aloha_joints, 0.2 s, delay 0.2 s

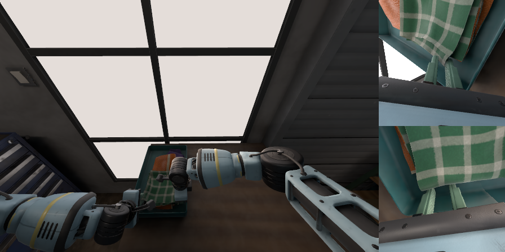R joints 84 6 -103 86 72 -74 -9, 386 36 22, -1 1 -100, 100 7 -1, 29. L joints 76 52 -112 132 7 -76 12, 368 212 45, 62 0 -78, -78 0 -62, 16. Torso joints 495. Base. Head 0 38. Camera 129 0 633, 79 0 -61, 0 -100 0
[1.323, 0.906, -1.959, 2.298, 0.118, -1.332, 0.205, 0.14, 1.461, 0.098, -1.801, 1.506, 1.254, -1.293, -0.154, 0.26, 0.495, 0.000, 0.000, 0.000, 0.002, 0.662]

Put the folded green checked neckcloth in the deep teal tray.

[1.313, 0.904, -1.962, 2.303, 0.096, -1.342, 0.213, 0.09, 1.462, 0.098, -1.801, 1.507, 1.254, -1.293, -0.153, 0.26, 0.495, 0.000, 0.000, 0.000, 0.002, 0.662]
